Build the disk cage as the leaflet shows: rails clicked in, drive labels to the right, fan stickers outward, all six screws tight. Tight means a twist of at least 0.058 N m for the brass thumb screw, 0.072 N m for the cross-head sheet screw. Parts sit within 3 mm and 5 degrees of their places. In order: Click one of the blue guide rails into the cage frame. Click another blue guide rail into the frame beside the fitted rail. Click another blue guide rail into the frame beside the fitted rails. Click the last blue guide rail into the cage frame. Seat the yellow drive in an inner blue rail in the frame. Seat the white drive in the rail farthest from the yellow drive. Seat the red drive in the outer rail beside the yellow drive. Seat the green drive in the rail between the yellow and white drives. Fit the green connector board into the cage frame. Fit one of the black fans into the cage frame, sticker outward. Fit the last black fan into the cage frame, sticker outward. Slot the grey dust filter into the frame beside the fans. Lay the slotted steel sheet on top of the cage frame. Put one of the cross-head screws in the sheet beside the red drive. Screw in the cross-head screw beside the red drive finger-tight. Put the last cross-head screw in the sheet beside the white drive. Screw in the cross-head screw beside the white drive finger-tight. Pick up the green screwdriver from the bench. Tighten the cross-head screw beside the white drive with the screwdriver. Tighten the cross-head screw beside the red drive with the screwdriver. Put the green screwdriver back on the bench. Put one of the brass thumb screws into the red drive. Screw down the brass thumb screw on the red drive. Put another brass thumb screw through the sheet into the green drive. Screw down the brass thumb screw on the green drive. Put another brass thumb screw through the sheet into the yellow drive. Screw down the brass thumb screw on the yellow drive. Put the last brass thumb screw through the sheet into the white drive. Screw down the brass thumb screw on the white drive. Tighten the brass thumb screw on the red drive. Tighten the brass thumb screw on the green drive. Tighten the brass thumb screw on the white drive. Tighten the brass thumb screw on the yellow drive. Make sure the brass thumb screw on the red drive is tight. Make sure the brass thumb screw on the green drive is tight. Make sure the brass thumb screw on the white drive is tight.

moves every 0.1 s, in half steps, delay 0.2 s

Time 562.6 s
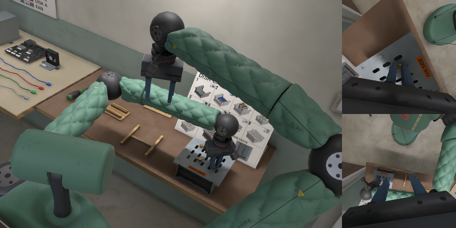C537 R513639447500600500400500510054e597601356 L578735476500600499400500495013e465689530

L500496498500608500500
L498496498500608498500e506518499
L498496498500608498500
L498496498500606500500
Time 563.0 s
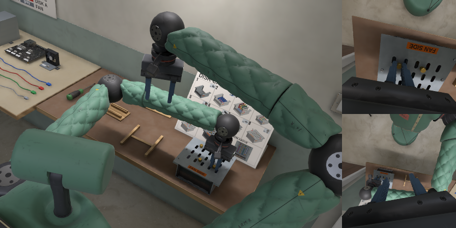C537 R513639447500600500400500510054e597601356 L578735476500600500429500571013e466691530

L498496498500608500500e508520499
L498496498500608500500
L498496498500608498500e504514499
L497496496500606498500
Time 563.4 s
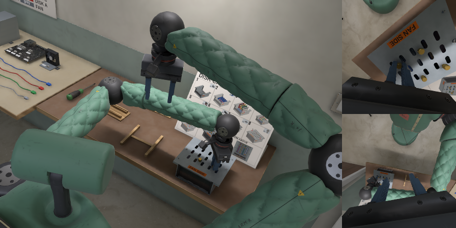C537 R513639447500600500400500510054e597601356 L579735476499600500505500600013e467694530

L495496497500608500500
L496496499500610500500e504514499
L496496499500610500500
L496496499500608500500
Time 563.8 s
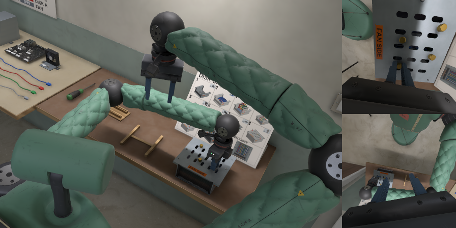C537 R513639447500600500400500510054e597601356 L578736476500600500576500564013e467696530

L496496499500610500500e502512500
L496496499500610500500
L496496499500608500500
L496496499500606500500e502512500
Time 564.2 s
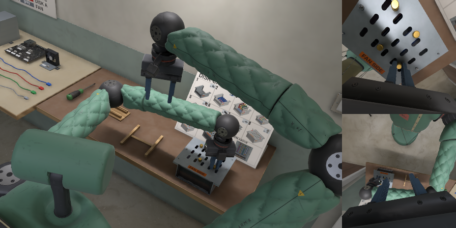C537 R513639447500600500400500510054e597601356 L578736476499600500599501486013e467698530

L496496501500608498500
L496496501500610500500
L496496501500608500500e502510500
L496496501500610500500
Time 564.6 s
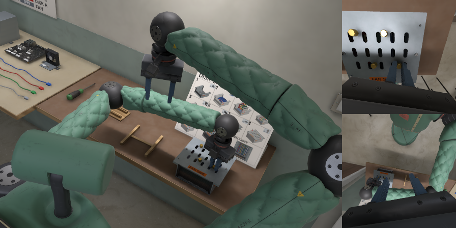C537 R513639447500600500400500510054e597601356 L578735476500600500558500418013e467700531

L496496501500608500500
L496496501500596500500e502510500
L498498500500554500500
hold
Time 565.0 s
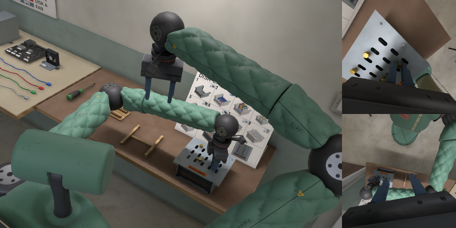C537 R513639447500600500400500510054e597601357 L578735476500600500482500402013e467701531

hold
hold
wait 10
L498498500500500498510
L498498500500500498507
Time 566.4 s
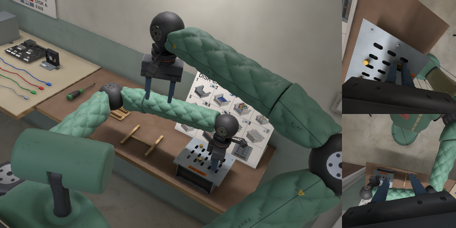C537 R513639447500600500400500510054e597601357 L578735476500600500476500403013e467701531

hold
hold
L496496499500494500500
L496496499500456500500
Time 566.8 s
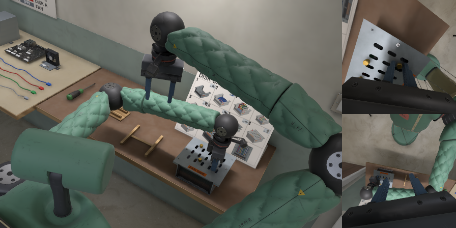C537 R513639447500600500400500510054e597601357 L578736476500600500476500403020e467701531

L498496498500414500500
L498496498500396500500e500498500
L497496496500396500500
L498496498500392500500
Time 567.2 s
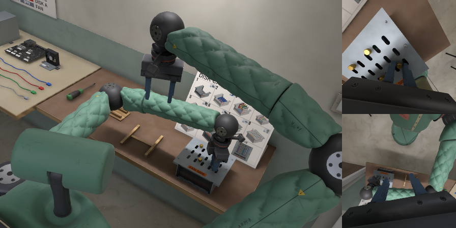C537 R513639447500600500400500510054e597601357 L578736476500600500528500404020e467700531

L498498498500394500500e500498500
L498496498500396500500
L498496498500396500500
L498498498500392500500e506498497
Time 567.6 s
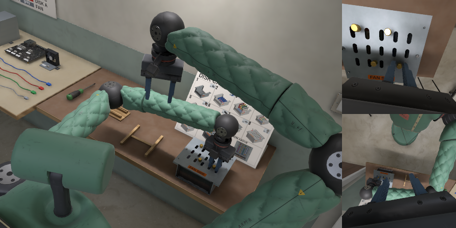C537 R513639447500600500400500510054e597600357 L578735476500600500589500455020e467699531

L500498500500392500500
L500496500500394500500
L498496498500394500500e500496500
L498498498500394500500
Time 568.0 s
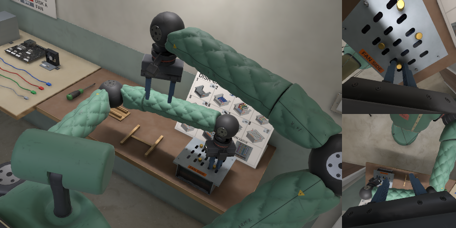C537 R513639447500600500400500510054e597601357 L578736476500600500597500525020e467698531

L498496500500394500500e504494497
L498496500500410500500
L498496500500452500500
hold
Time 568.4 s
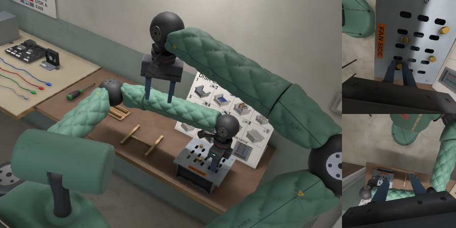C537 R513639447500600500400500510054e597601356 L578735476500600500543500590020e467695530

hold
hold
L498498500500500500494
hold
L496496499
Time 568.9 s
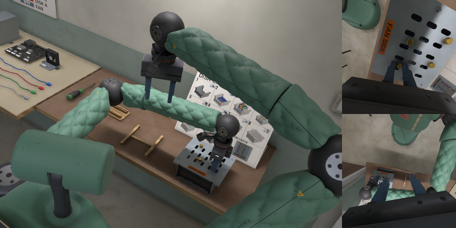C537 R513639447500600500400500510054e597601356 L579735476499600500538500593020e467695530

L496496499500502500495
hold
L498496498500500498496
L498496498500516498504
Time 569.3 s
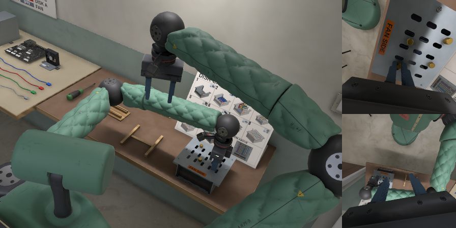C537 R513639447500600500400500510054e597601356 L578736476499600500538500592013e467695530

L498496498500558500500
L496496499500592500500e504512499
L496496499500606500500
L496496499500606500500
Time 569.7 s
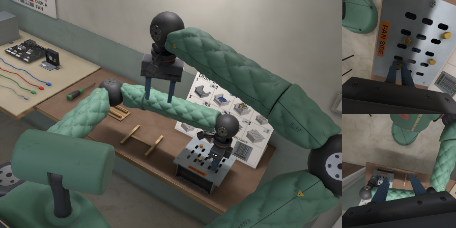C537 R513639447500600500400500510054e597601356 L579735476500600500564500577013e467696530

L496498499500608500500e502510500
L496498499500608500500
L496498499500610500500
L496496499500606500500
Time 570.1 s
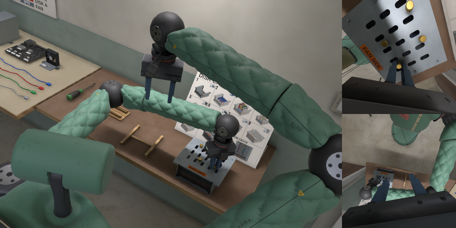C537 R513639447500600500400500510054e597601356 L578735476500600500600500507013e467698530

L496498501500606500500e502512500
L496498501500608500500
L496498501500608498500
L496498501500606498500e500508500
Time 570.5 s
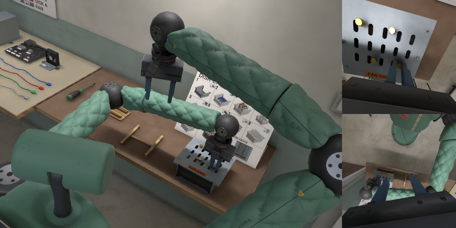C537 R513639447500600500400500510054e597601357 L578735476500600500573500431013e467700531

L496496501500606500500
L496496503500606500500
L498496500500578500500
L498496500500534500500
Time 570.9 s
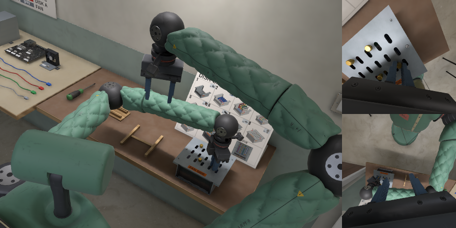C537 R513639447500600500400500510054e597601356 L578736476500600500500500400013e467701531

hold
hold
L496496501500500500511
hold
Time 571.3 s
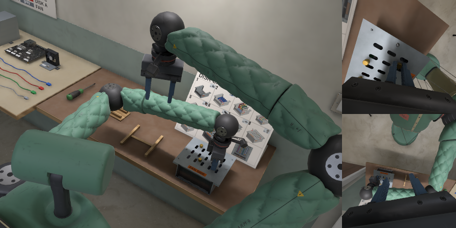C537 R513639447500600500400500510054e597601356 L578735476500600500475500403013e467702531

hold
hold
L498498498
hold
hold
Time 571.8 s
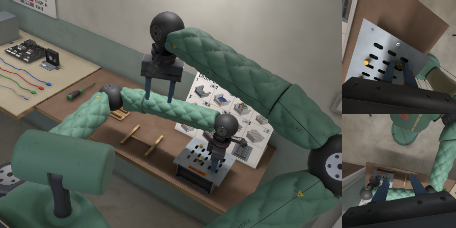C537 R513639447500600500400500510054e597601356 L578735476500600500475500403024e467702531

hold
hold
L496460501502500500536
L492422499e502462498
L470402501500500498500e482452505
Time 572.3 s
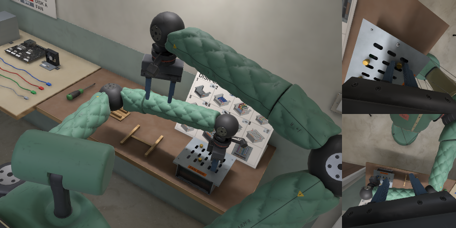C537 R513639447500600500400500510054e597601356 L578735476500600500475500403024e467700530

L444396502e463454512
L422404506e450462516
L420420506e444466517
L436442504e449460512
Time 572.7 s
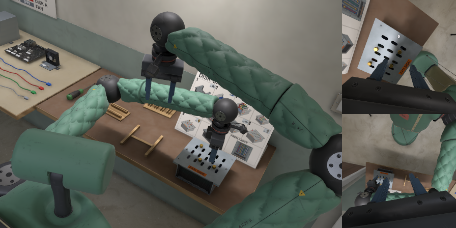C537 R513639447500600500400500510054e597601357 L570714477501600500475501403060e459688533

L458464500e460450504
L482484499e480470501
hold
hold
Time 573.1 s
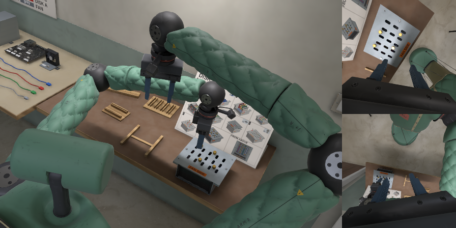C537 R513639447500600500400500510054e597601356 L558703478501600500475501403060e450679534

hold
L500506510500482500465
L503516520500460500500
L506524527500444500500e492508503
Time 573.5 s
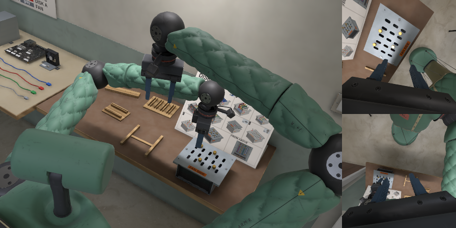C537 R513639448500600500400500510054e597601357 L558703478500600500477500403060e450679534

L509530535500432500500e490506503
L512534539500426500500e491512505
L512534537500426500500e493514505
L511534535500428500500e498510502
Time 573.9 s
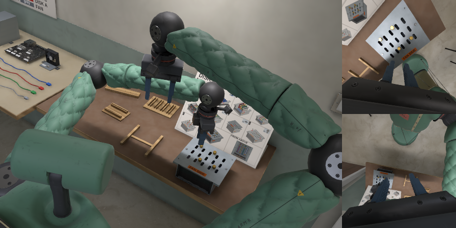C537 R513639447500600500400500510054e597601356 L560710485500600500523500403025e448679535

L511530535500428500500
L512532537500426498500
L510534537502428500500
L510532537502426500500e500510502
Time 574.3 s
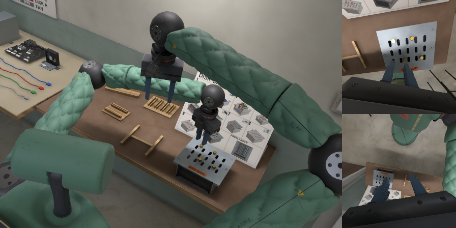C537 R513639447500600500400500510054e597601356 L563718493500600499572500430025e446681536

L511530535500428500500e500512502
L509528531500434500500e502514502
L508526525500442500500e502514502
L505522518500462498500e504514501
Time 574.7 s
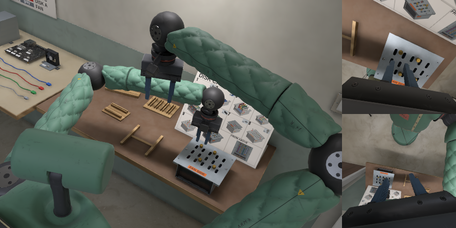C537 R513639447500600500400500510054e597601356 L566726501500600499598500478025e446683536

L501520510502484498500
hold
L498502500500500500500
hold
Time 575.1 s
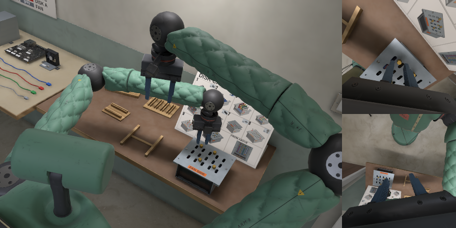C537 R513639447500600500400500510054e597601356 L567731505500600500600500502025e445684536

hold
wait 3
L499496496
hold
hold
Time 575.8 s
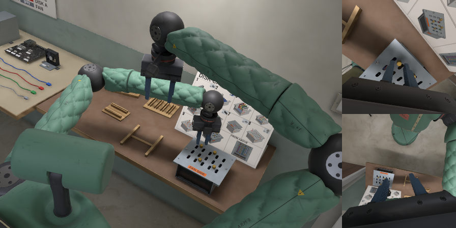C537 R513639447500600500400500510054e597601356 L567731505500600500600500502025e446684536

hold
L500504498
L500510498
L500514498
L498512498
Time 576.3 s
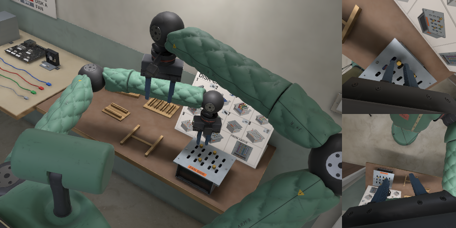C537 R513639447500600500400500510054e597601356 L568732505500600500600500502025e446685536

L498508498
L498504500
L498502498
hold
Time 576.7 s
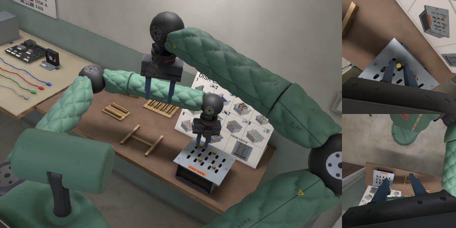C537 R513639447500600500400500510054e597601356 L568735505500600500600500502025e446687537

hold
hold
L498496500500500502494
hold
hold
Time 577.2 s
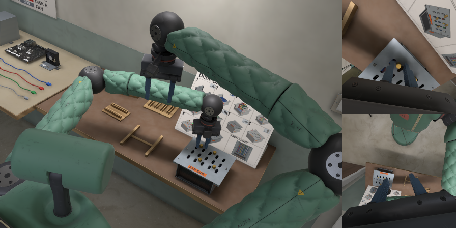C537 R513639447500600500400500510054e597601356 L568735505500600500600500502025e446687537

L498498498500500498494
hold
L500498498500500500495
hold
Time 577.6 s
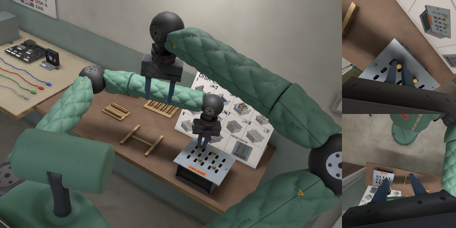C537 R513639447500600500400500510054e597601356 L568735505500600500600500502014e446687537

hold
hold
hold
L500498498500534500500
L500498498500568500500e508510499
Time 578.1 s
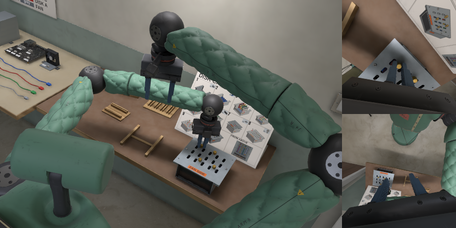C537 R513639448500600500400500510054e597601356 L568735505500600500600500502013e446687537

L500498498500578498500
L500496498500580498500
L500496500500580498500e504518501
L500498498500576498500
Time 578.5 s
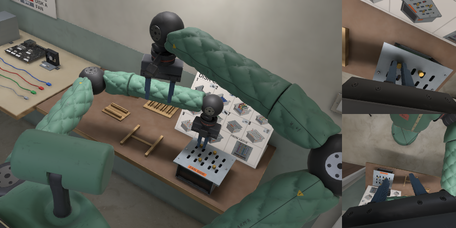C537 R513639447500600500400500510054e597601356 L567735505499600500586500449013e446689537

L500498498502548500500
L500496498502518500500
hold
hold
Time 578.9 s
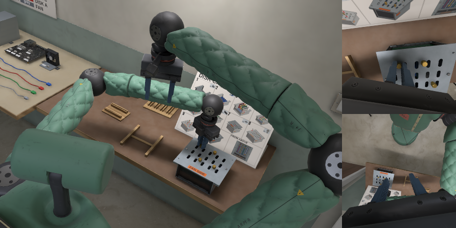C537 R513639448500600500400500510054e597601356 L568735505499600500562501422013e447690537

L500496498500500498512
hold
hold
hold
L498498498
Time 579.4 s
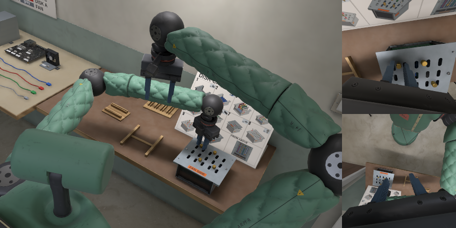C537 R513639447500600500400500510054e597601356 L568735505500600500562500422025e446690537

hold
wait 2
L505476495500496500500
L515460490500486500500e527478490
L529466479500460500500
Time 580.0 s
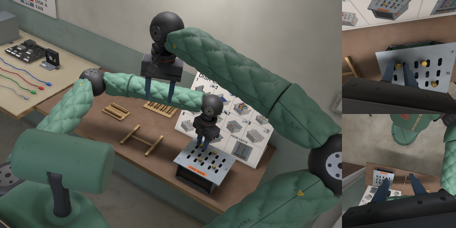C537 R513639447500600500400500510054e597601356 L568735505500600500563500422025e447689537

L540484470500436500500
L546492469500430500500e558490479
L544496471500434500500
L529502479500456500500
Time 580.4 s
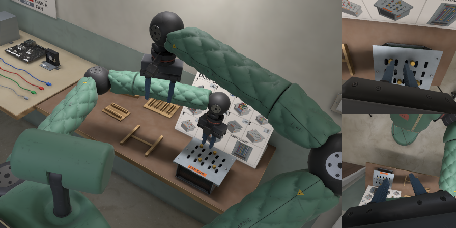C537 R513639447500600500400500510054e597601356 L575729500500600500586500449025e456684533

L514510488500476500500
L503506495500490500500
L498500498
hold
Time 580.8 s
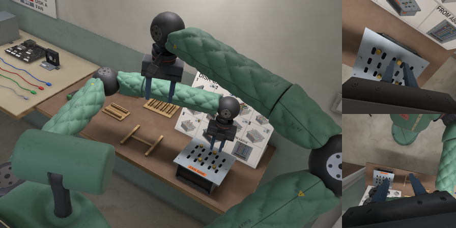C537 R513639447500600500400500510054e597601357 L581731496499600500597501476025e461684531

hold
hold
L496504501500500498500
L496512501
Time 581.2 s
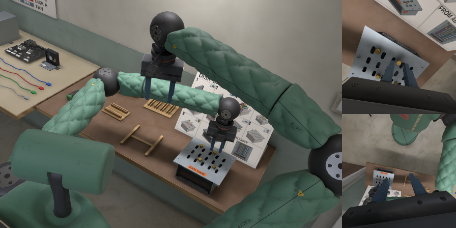C537 R513639447500600500400500510054e597601356 L581731496499600500597501476025e461684531

L496514501
L498512500
L498510498
L498506498
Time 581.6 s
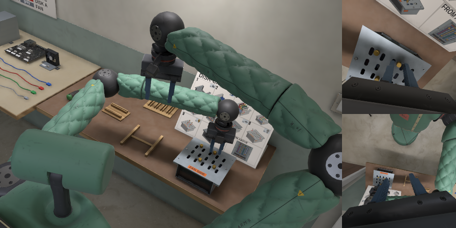C537 R513639447500600500400500510054e597601356 L581734496500600500597500476025e461686532

hold
L496498499
hold
hold
L498498498500500498494
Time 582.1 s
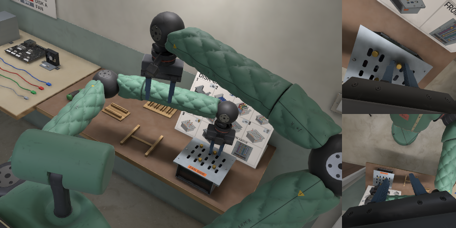C537 R513639447500600500400500510054e597601356 L581736496500600500597500476025e460687532

hold
hold
L498496500500500500494
hold
